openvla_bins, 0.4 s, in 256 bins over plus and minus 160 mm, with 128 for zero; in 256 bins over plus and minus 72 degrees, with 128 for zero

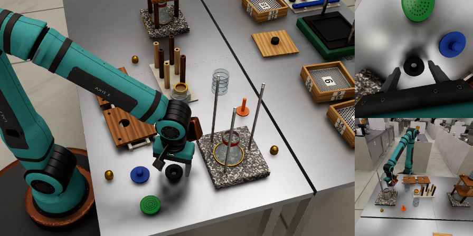R -10 154 1177, 0 67 74, -97 -19 17, 72. Base. Camera 1008, 0 -67 -75

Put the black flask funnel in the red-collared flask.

128 129 129 128 128 128 167 128 128 128
